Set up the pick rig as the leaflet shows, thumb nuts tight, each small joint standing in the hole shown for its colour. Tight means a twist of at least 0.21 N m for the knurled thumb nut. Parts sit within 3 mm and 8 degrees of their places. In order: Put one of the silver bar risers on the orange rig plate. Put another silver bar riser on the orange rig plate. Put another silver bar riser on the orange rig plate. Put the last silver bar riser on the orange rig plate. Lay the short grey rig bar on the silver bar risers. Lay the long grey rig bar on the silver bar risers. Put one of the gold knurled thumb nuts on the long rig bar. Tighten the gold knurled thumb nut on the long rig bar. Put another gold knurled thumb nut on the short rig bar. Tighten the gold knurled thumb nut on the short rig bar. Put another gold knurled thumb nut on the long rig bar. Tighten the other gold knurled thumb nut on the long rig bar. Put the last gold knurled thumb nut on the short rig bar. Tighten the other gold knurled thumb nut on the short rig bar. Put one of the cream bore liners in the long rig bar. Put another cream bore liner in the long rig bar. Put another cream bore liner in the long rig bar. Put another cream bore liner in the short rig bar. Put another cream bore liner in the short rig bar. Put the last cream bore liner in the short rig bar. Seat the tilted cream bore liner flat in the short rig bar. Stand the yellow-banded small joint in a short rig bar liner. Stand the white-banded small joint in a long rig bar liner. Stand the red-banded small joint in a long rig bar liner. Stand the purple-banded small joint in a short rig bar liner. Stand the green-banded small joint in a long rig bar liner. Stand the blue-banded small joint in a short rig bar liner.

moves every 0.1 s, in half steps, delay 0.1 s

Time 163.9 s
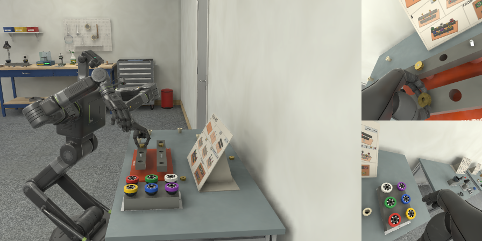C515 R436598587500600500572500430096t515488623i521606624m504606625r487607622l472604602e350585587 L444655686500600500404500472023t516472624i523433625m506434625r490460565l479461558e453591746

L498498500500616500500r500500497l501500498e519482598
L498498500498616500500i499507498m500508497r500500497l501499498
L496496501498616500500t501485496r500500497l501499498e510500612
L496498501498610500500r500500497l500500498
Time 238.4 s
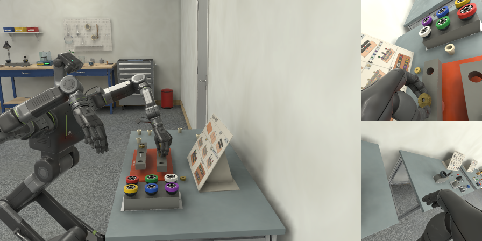C515 R424599526500600500572500430096t515488623i521606624m504606625r487607622l472604602e337585526 L474655652499600501452499588022t515472624i524435625m506435626r490457556l478458551e438581743

L498498500498564498500e513588516
L498496500500570500500e515594501
L498496500500582500500e518598478
L496498501500590500500e520588457
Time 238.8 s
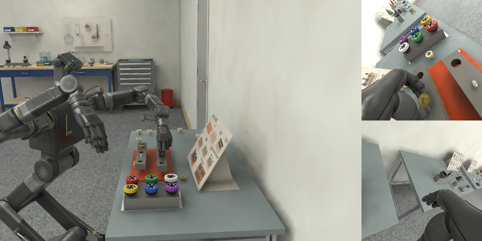C515 R424598526500600500572500430096t515488623i521606624m504606625r487607622l472604602e337585526 L474655652500600501493499600022t515472624i524435625m506436626r490457556l478458551e440594745

L496496501498580500500
L496496501500562500500t501488497i499505499m500506498
L496498501500526500500t500496499i500502499m500502499
L496498501502488500500t500501500i500499500m500499500
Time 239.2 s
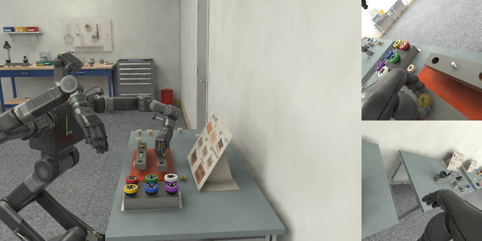C515 R424599526500600500572500430096t515488623i521606624m504606625r487607622l472604602e337585526 L474655652499600500542501591023t515474625i524435625m506436626r490457556l478458551e444607736

L496498503502448500500i500498500m500498500
L498498502502420498500t501501500i500497500m500498500e482466554
L498498502500412498500t501501500i500497500m500497500
L498498502498416498500t501504500i500496500m500494500r500501501l500501501e485454536
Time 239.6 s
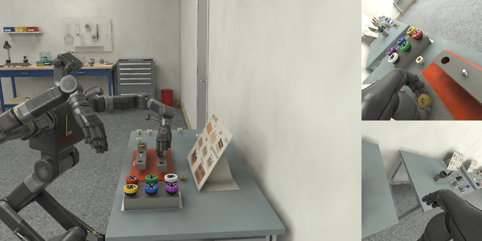C515 R424598526500600500572500430096t515488623i521606624m504606625r487607622l472604602e337585526 L473655652500600501495499600028t515476625i524432625m506433626r490457556l478458551e441602745

L498498502498420500500t500503499m500496499r500501502l500500503
L498498502500424500500t500501500r500502506l500501504
L498498500500424500500r500501504l501503504e500460490
L498498500500424500500r500502506l501502505
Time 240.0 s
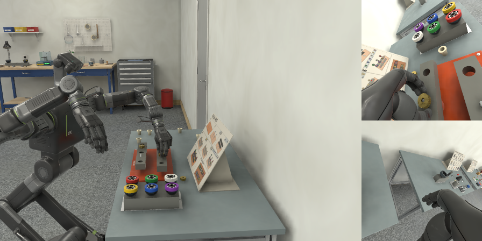C515 R424599526500600500572500430096t515488623i521606624m504606625r487607622l472604602e337585526 L473656652499600501444499583034t515478624i524429625m506429625r490459560l478460555e439594747

L500496500500418500500r500501505l500500503
L500498502500410500500l500500503
L500498502500400498500r500500502e521490433
L498498502500392500500r500500501
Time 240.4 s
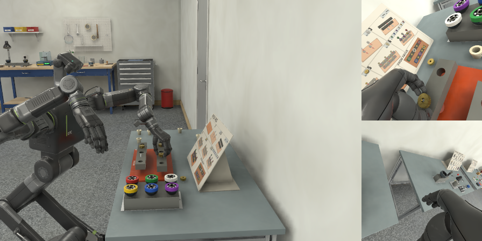C515 R424599526500600500572500430096t515488623i521606624m504606625r487607622l472604602e337585526 L474655652499600500406499534033t515477625i524429625m506429625r490460565l478461559e442591739

L498498500500386500500l501500501e522494398
L498498500500384500500
L498498502502382500500e513506389
L496500503502382502500e503492393
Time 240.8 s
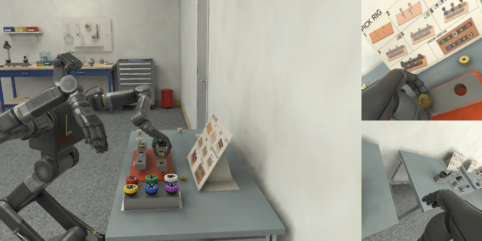C515 R424599526500600500572500430096t515488623i521606624m504606625r487607622l472604602e337585526 L474655652500600499411500455033t515477625i524429625m506429625r490460566l479461560e446591719

L496500503502382502500e495478391
L498498502502382502500e489484404
L496498503500390502500t500495500i500504500m500503500e488488417
L496496503500412500500t500494500i500505500m500504500e488490439
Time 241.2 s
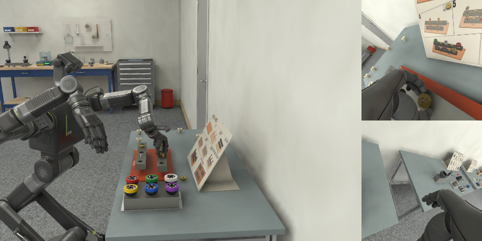C515 R424598526500600500572500430096t515488623i521606624m504606625r487607622l472604602e337585526 L474655652500600500464500407033t515477625i524429625m506429625r490460566l479461560e445589703

L498496502500444500500t500494500i500505500m500504500e489488457
L498498502500484500500t500499500i500505500m500504500
L498498502498524500500i500501500m500504501
L498498502498568500500t501494498i499503499m500501499
